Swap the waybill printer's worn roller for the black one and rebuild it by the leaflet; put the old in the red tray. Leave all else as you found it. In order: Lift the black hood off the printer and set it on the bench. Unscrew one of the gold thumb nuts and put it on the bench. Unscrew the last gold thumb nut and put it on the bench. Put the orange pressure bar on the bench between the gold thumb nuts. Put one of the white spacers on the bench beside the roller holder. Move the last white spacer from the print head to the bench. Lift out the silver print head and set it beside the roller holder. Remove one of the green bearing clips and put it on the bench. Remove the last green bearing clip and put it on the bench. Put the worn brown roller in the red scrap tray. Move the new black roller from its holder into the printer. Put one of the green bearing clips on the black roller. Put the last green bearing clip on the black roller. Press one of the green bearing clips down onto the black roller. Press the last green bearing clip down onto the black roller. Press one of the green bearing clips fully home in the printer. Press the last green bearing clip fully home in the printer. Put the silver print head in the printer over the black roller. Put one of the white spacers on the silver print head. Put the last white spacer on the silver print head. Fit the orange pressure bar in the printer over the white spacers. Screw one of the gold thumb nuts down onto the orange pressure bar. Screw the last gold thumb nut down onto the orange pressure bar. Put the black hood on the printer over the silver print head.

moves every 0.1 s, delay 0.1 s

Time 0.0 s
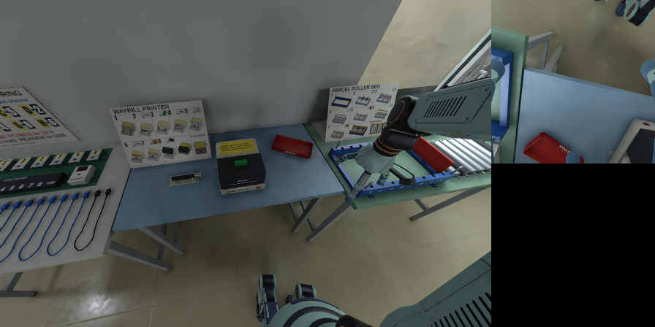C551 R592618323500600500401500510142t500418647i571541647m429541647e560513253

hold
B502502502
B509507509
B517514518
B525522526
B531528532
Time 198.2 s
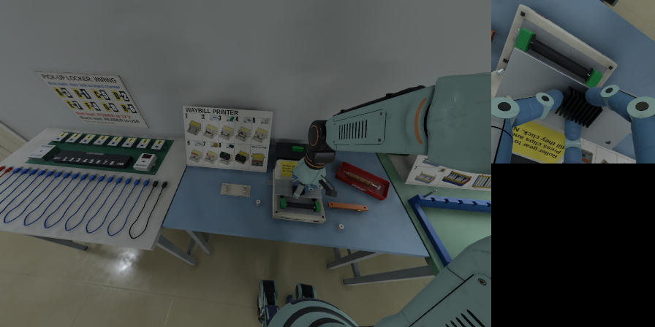C551 R554632322499600500401499511027t500480646i521511646m482510646e554513256

R512519500
R503512500
hold
hold
R500500500
hold
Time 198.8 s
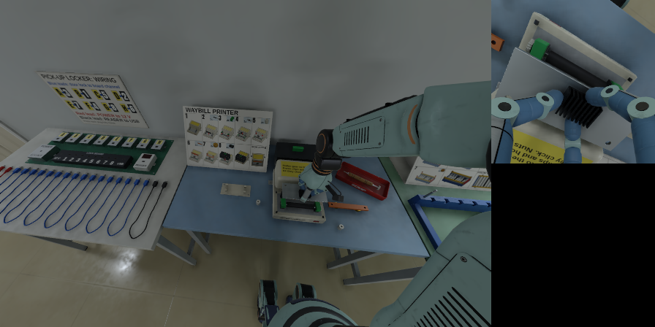C551 R557638322500600500401500511027t500480646i521512646m482510646e554515259

R501502501
R501504500t500507497i484494493m515496493
R502505500
R501505500
R501505500
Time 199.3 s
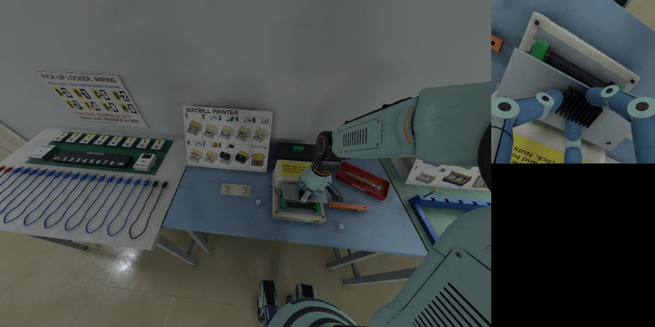C551 R558640322500600500401500511027t500480646i521512646m482510646e554515261

R500505500i485495493
R500506500
R500506500
R500505500
R500505500
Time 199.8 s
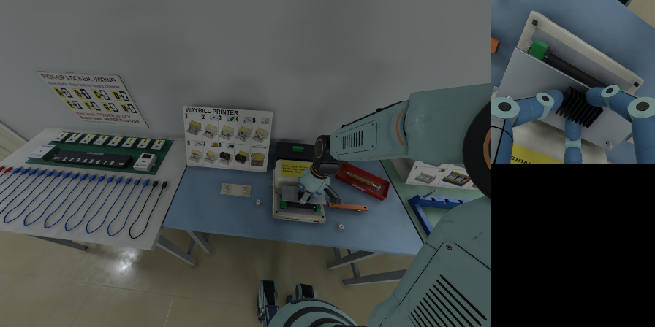C551 R558643322500600500401500511027t500480646i521512646m482510646e555516263

R500505500
R500505500
R500505500
R500506500
R500506500
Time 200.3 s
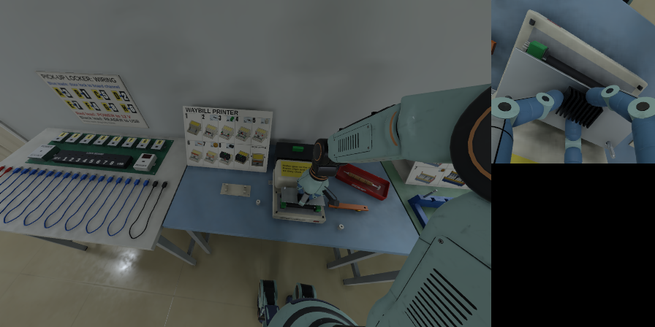C551 R558646322500600500401500511027t500480646i521512646m482510646e555518265

R500505500
R500504500
R500505500
R500506500
R500506500
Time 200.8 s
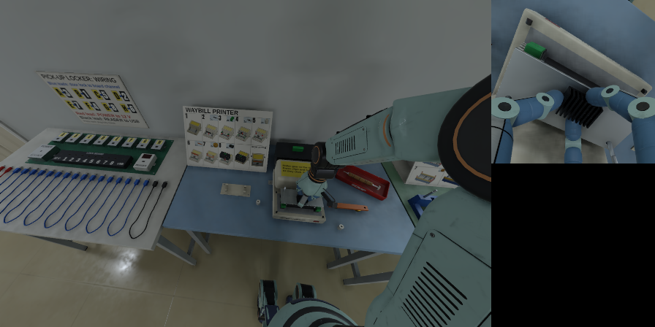C551 R558649322500600500401500511027t500480646i521512646m482510646e555519268

R500505500t500506498i484495493m516495493
hold
hold
hold
R500500500t500503499i491497497m509497497
Rt500501500i499500500m501500500
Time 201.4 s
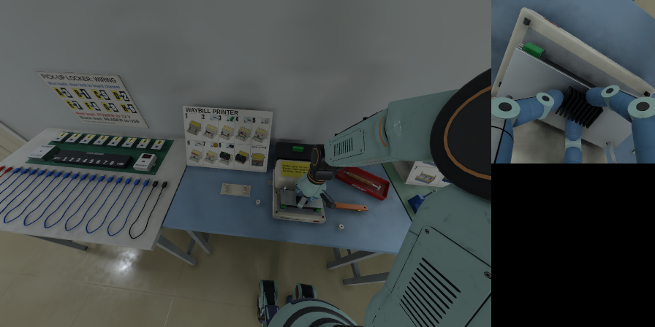C551 R558651322500600500401500511027t500480646i521512646m482510646e555519269

Rt500498500i502501500m498501500
Rt500496500i503502500m497502500
Rt500493500i504503500m494503500
Rt500493500i505503500m494503500
Ri501501500m496502500
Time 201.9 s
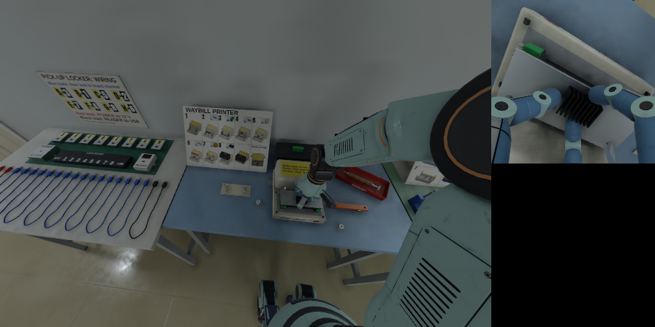C551 R558651322500600500401500511037t500474646i525514647m478513647e555519269

hold
R500499500
hold
R500495500
R500489500
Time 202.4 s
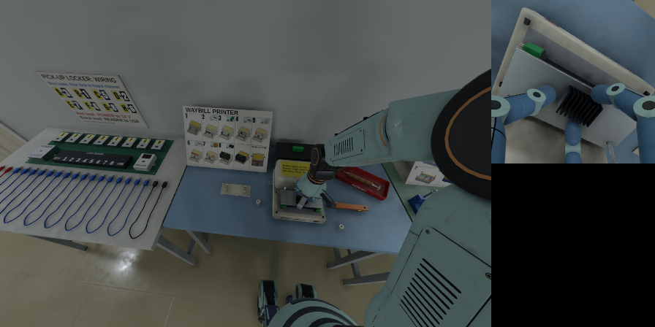C551 R558650322500600500401500511042t500471646i525515646m475514647e555519268

R496480501500504500500
R487471502500514500500
R475471504500527500500
R461483505500540500500
R452496507500549500500
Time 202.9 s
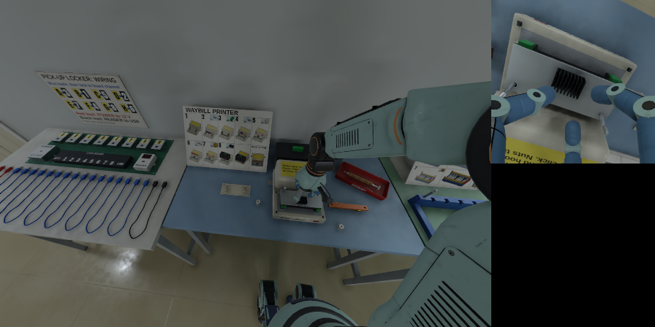C551 R550638324501600500408500539042t500471646i525515646m475514647e552515261

R449506508500552501500
R450514507500552501500
R451522507500551501500
R456530507500546501500
R464538505500537501500
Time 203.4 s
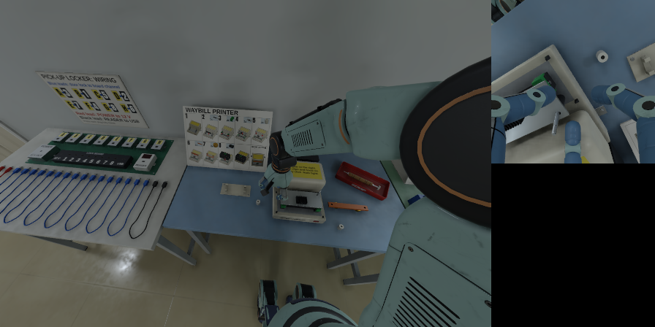C551 R523645328501600500478501598042t500471646i525515646m475514647e542521271

R476539503501526501500
R488532502501515501500
R497521501
R500509500500501501500
hold
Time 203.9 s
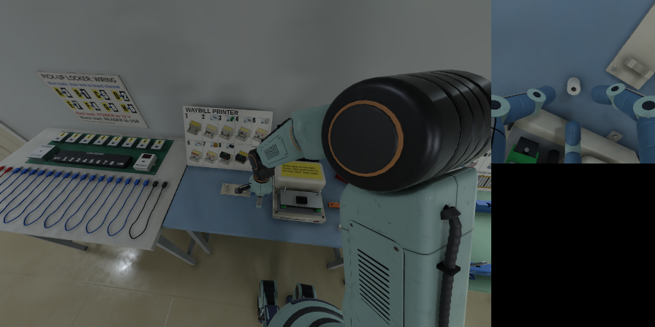C551 R514660329500600500512500599042t500471646i525515646m475514647e537529280

R500500500
hold
R500501500t500504500i496498500m505498500
R500502500
R500504500t500504500i496498500m505498500
R500504501t500504500i496497500m504497500
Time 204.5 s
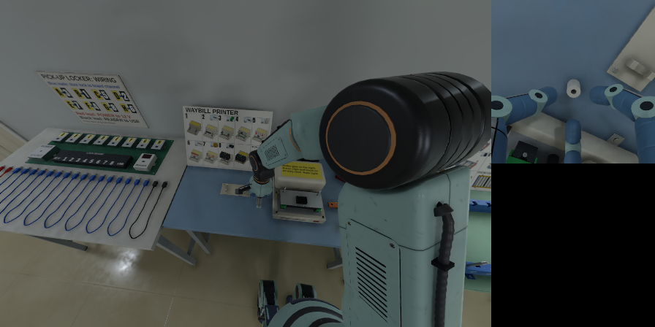C551 R514661329500600500512500599035t500475646i522513646m479513647e537529281

R500504501t500504500i496497500m503498500
R500504500t500500501i499499499m501499499
R500504500t500504499i495497498m506496498
R500504501t500501500i498499500m502499500
R500504501t500505498i494496498m506496498
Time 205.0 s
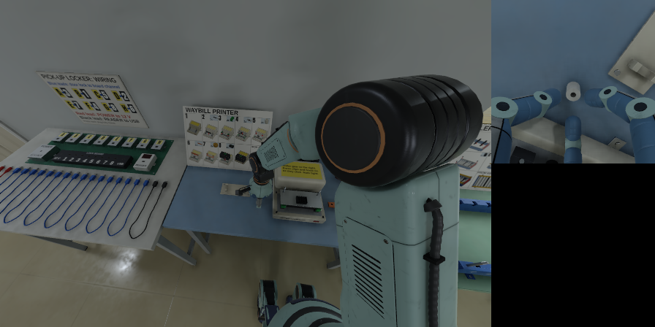C551 R514663329500600500512500599024t500479646i518510645m484509646e536530282

R500504500t500500501i501501501m498501501
R500506500
R500509500
R500512500
R500513500
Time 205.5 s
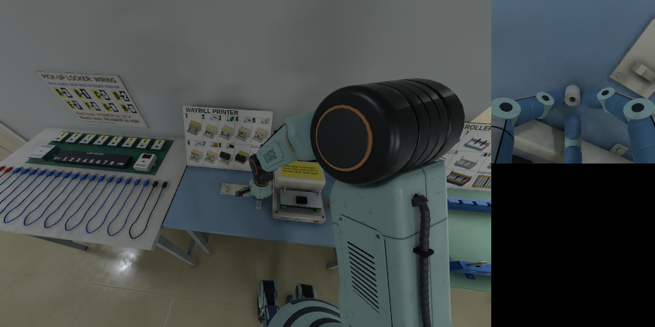C551 R514667329500600500512501599024t500479647i517510646m483510646e535533285

R500510500
hold
hold
hold
Rt500506499i497498500m504498500
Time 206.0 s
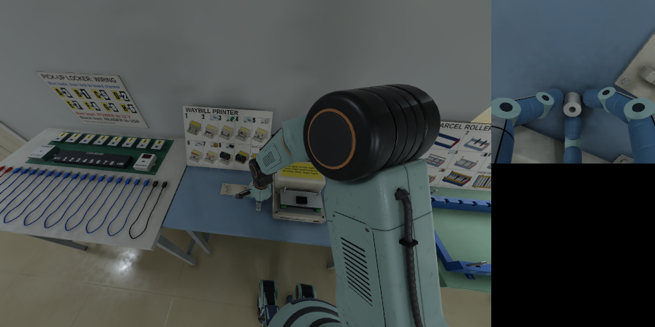C551 R514670329500600500512500599025t500479647i518510646m483510646e535534286

hold
Rt500505500i496498500m504498500
Rt500504500i496498500m504498500
Rt500504500i496498500m504498500
Rt500501500i499499500m501499500
